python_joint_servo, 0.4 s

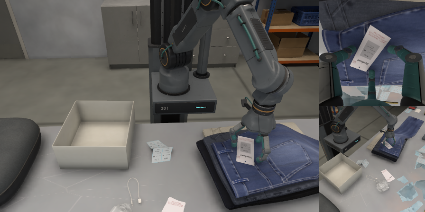R joints -23 34 94 -16 60 -63, 540 204 108, 0 0 -100, 34 94 0, 84, tips 0 -50 147, 43 25 147, -43 25 147. Torso joints 439. Camera 1075 -115 664, -81 4 -58, 4 100 0
arm.servo_j([-0.402, 0.601, 1.645, -0.280, 1.044, -1.106])
arm.gripper.move(0.084)
arm.move_thumb(0.000, -0.050, 0.147)
arm.move_index(0.043, 0.025, 0.147)
arm.move_middle(-0.043, 0.025, 0.147)
torso.move(0.439)

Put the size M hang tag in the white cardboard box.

arm.servo_j([-0.402, 0.611, 1.659, -0.271, 1.012, -1.095])
arm.gripper.move(0.082)
arm.move_thumb(0.000, -0.047, 0.147)
arm.move_index(0.041, 0.023, 0.147)
arm.move_middle(-0.041, 0.023, 0.147)
